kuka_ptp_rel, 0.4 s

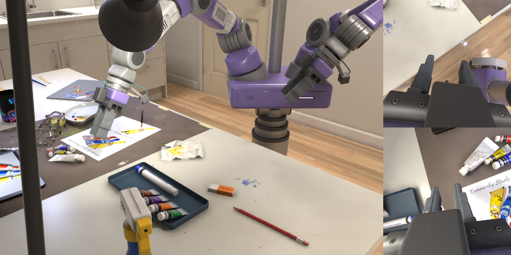R joints 16 46 -30 68 3 25 17, 574 -571 89, 42 -36 -84, -78 -62 -12, 25. L joints 22 47 50 100 -20 41 -60, 470 -53 160, 0 -67 -74, -100 0 0, 45. Torso joints 116. Camera 1417 -285 489, -91 -4 -41, -4 100 -2

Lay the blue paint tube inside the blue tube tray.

R: PTP_REL {A1 -8.03, A2 11.26, A3 -24.94, A4 -5.92, A5 6.90, A6 5.40, A7 39.37}
